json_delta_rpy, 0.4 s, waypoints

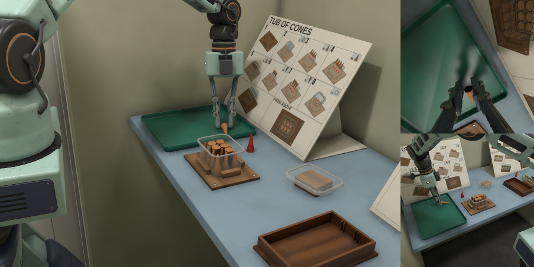R 516 322 28, -4 -17 -99, 97 -23 0, 19. Camera 128 -667 476, 28 86 -42, 95 -31 0

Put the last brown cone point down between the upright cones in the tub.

{"arm": {"position": {"x": 0.1, "y": -1.4, "z": 12.0}, "rotation": {"roll": 0.4, "pitch": -0.3, "yaw": 0.0}, "grip": 0.12}}
